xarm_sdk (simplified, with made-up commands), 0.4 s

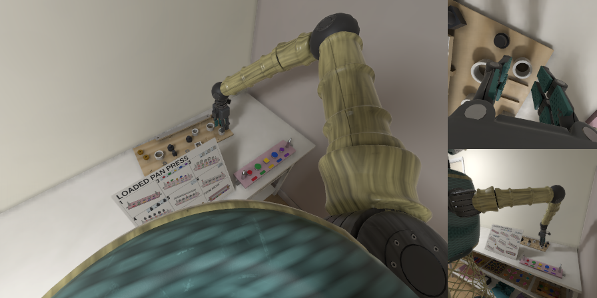R 803 -262 73, -1 -1 -100, -94 -33 1, 46. Base. Head -20 54. Camera 120 -25 852, 55 -20 -81, -34 -94 0
arm.set_servo_cartesian([803.1, -261.6, 72.8, 179.6, -0.2, -70.5])
arm.set_gripper_position(353)
base.move(0.0, 0.0, 0.0)
head.move(-20.1, 54.3)

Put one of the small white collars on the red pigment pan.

arm.set_servo_cartesian([802.6, -261.9, 69.4, 180.0, -0.2, -70.5])
base.move(0.1, 0.0, 0.0)
head.move(-20.2, 54.3)
